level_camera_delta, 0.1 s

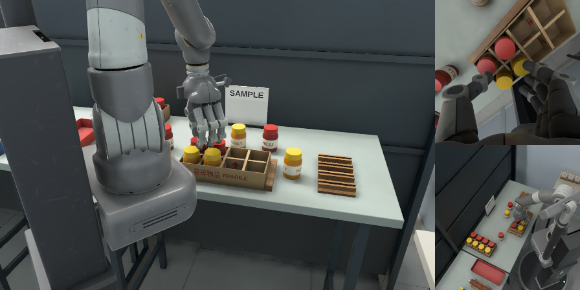R -47 463 917, 4 100 -5, 50 -7 -86, 66, tips 0 -42 176, 30 39 178, 0 47 179, -30 39 178. Camera 591, 0 48 88, 100 1 0

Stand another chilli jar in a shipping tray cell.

R466496537500500501501t500496500i500503500m500497500r500504500
